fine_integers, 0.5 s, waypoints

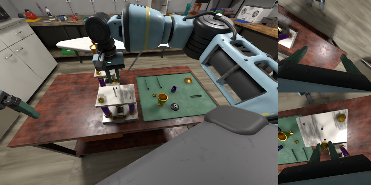R 555 -74 223, 0 0 -100, 24 97 0, 25. L 477 265 246, 0 0 -100, 0 100 0, 110. Base. Head -26 49. Camera 206 -34 516, 59 -29 -76, -44 -90 0
55521,-7366,22252,-3858,-31175,-12,2507,47678,26507,24584,2,-31414,-6,11000,0,0,0,-4515,8592

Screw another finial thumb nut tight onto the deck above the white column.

55576,-7334,20321,-3884,-31267,-7,1921,47678,26471,24599,0,-31415,0,11000,-5,-11,0,-4507,8590
